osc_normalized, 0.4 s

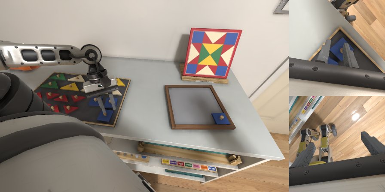R 274 -296 1059, 0 0 -100, 0 -100 0, 110. L 235 343 869, -17 -32 -93, -89 46 0, 29. Base. Head 39 47. Camera 101 50 1254, 53 43 -74, 63 -78 0

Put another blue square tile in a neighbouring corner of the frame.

[0.000, 0.000, 0.000, 0.000, 0.000, 0.000, -1.00, -0.080, 0.110, -0.064, -0.012, 0.001, 0.001, 0.47, 0.000, 0.000, 0.000, 0.000, 0.000]
